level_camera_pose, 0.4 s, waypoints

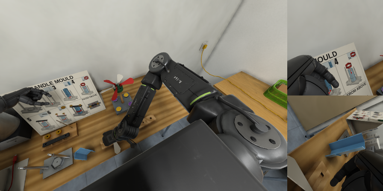R -173 569 122, -18 93 33, -87 0 -49, 8, tips 12 25 105, 13 54 105, 6 37 62, -8 34 56, -18 32 50. L -437 361 243, 53 82 21, 26 7 -96, 16, tips 13 -19 105, 13 -60 106, 5 -36 62, -9 -33 56, -18 -33 50. Base. Head -27 54. Camera 654, 0 81 59, 100 0 0
R457642280482593533413500451008t500500500i500500500m500500500r500500500l500500500 L391590311553582521526507404016t500500500i500500500m500500500r500500500l500500500 B500500500 E500500

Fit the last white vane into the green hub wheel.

R456649282482593532413500450008 Lt501500500i500501500
